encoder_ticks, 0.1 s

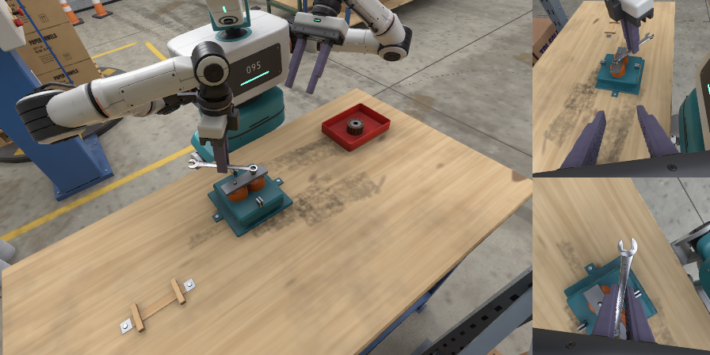R joints 130 52 -101 122 -56 102 22, 312 -228 996, -8 -9 -99, -73 69 0, 13. L joints 83 35 -31 133 -73 96 27, 296 40 1087, 18 -63 -75, -96 -28 0, 52. Torso joints 262. Camera 805 -408 1488, -58 35 -74, 60 79 -10
3526,2644,898,3436,1410,3208,2303,13,2996,2447,1694,3558,1217,3139,2354,52,262

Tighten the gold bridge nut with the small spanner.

3519,2646,897,3443,1402,3202,2301,0,2996,2448,1694,3559,1217,3139,2354,52,262
